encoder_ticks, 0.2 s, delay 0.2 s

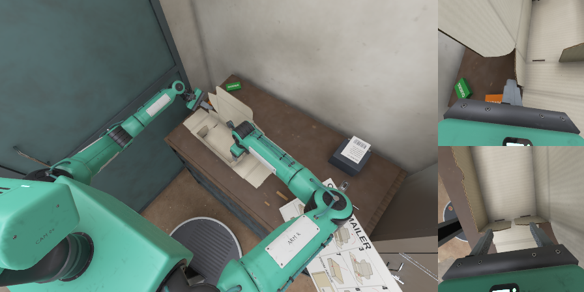R joints 70 25 -92 93 72 -74 -7, 573 -48 104, 3 10 -99, 97 -24 0, 82. L joints 42 28 -34 58 83 -67 -114, 742 240 75, 25 -66 -71, -84 21 -50, 0. Torso joints 806. Base. Camera 223 -278 1004, 32 34 -88, 51 -85 -14
2845,2337,1001,3101,2865,1204,1966,82,2526,2365,1666,2710,2989,1283,754,0,806,0,0,2048

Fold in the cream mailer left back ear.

2833,2330,993,3077,2867,1209,1955,84,2426,2417,1665,2909,2955,1315,871,0,805,0,0,2048
